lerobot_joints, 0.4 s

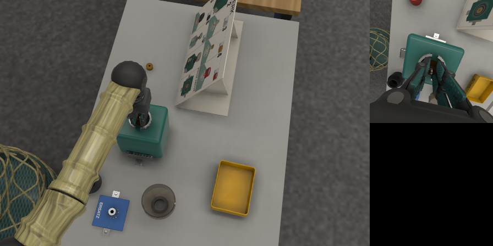R joints 113 17 76 89 112 84 -8, 749 94 198, 0 1 -100, 97 -23 0, 17. Torso joints 466. Camera 868 -387 1275, 1 39 -92, 100 -3 0
{"j1.pos": 113.0, "j2.pos": 17.1, "j3.pos": 76.3, "j4.pos": 89.4, "j5.pos": 112.0, "j6.pos": 83.7, "j7.pos": -8.0, "grip.pos": 15, "t1.pos": 466.5}

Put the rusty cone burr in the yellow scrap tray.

{"j1.pos": 114.0, "j2.pos": 17.0, "j3.pos": 76.9, "j4.pos": 88.7, "j5.pos": 113.0, "j6.pos": 84.9, "j7.pos": -8.5, "grip.pos": 10, "t1.pos": 466.5}
